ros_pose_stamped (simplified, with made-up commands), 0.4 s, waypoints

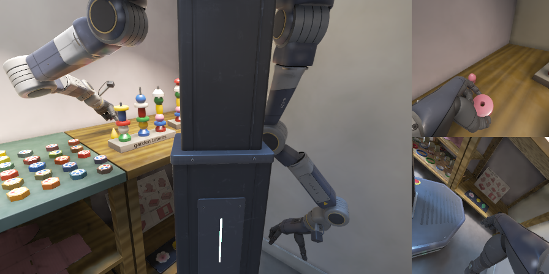R 104 -288 547, 0 0 -100, 65 76 0, 96, tips 15 -12 123, 21 106 124, 4 106 125, -13 107 122, -28 104 102. L 583 402 896, 15 -51 -85, -96 -27 0, 32, tips 15 -14 124, 15 -79 125, 7 -44 67, -10 -40 60, -21 -39 54. Base. Camera -475 50 1172, 94 -7 -32, -7 -100 1
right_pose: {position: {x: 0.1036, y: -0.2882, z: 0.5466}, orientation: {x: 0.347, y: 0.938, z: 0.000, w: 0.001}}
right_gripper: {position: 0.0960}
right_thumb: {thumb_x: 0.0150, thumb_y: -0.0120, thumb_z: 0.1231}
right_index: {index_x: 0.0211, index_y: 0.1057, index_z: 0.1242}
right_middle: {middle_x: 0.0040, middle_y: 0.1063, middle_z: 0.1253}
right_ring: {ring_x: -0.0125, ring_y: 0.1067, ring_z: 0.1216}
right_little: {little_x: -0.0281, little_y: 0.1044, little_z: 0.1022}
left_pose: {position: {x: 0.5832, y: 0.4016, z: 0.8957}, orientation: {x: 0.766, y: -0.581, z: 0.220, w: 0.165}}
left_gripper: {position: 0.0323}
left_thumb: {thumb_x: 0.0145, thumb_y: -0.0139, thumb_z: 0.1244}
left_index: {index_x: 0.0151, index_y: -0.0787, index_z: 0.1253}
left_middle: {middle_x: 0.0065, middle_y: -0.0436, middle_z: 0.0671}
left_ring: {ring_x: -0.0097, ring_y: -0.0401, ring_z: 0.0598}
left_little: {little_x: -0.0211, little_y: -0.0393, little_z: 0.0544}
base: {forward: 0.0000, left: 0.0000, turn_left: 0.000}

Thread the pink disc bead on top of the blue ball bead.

right_pose: {position: {x: 0.1036, y: -0.2884, z: 0.5465}, orientation: {x: 0.347, y: 0.938, z: 0.001, w: 0.000}}
left_pose: {position: {x: 0.5586, y: 0.3598, z: 0.9837}, orientation: {x: 0.719, y: -0.638, z: 0.206, w: 0.182}}
left_gripper: {position: 0.0178}
left_thumb: {thumb_x: 0.0154, thumb_y: -0.0321, thumb_z: 0.1216}
left_index: {index_x: 0.0165, index_y: -0.0610, index_z: 0.1226}
left_middle: {middle_x: 0.0065, middle_y: -0.0436, middle_z: 0.0645}
left_ring: {ring_x: -0.0097, ring_y: -0.0414, ring_z: 0.0566}
left_little: {little_x: -0.0212, little_y: -0.0407, little_z: 0.0518}
